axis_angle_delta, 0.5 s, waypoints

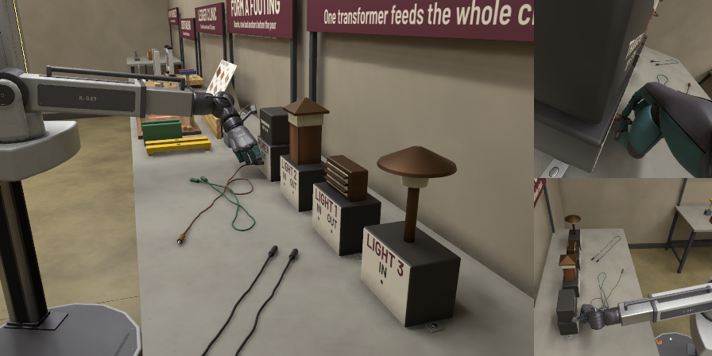R 714 157 882, 37 6 -93, 34 -94 7, 0, tips 16 38 104, 19 57 104, 7 32 69, -8 29 64, -17 31 56. Base. Camera 876 -1189 1309, -10 94 -33, 100 10 -2

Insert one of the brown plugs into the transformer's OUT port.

position: -0.2 -0.3 0.0; rotation: 0.03 0.33 0.94 0.5; gripper: 0.1; thumb: 0.5 2.2 -1.7; index: 0.5 -2.0 -1.7; middle: 0.0 0.0 0.0; ring: 0.0 0.0 -0.1; little: 0.1 0.0 0.0
base: 0.0 0.0 0.0
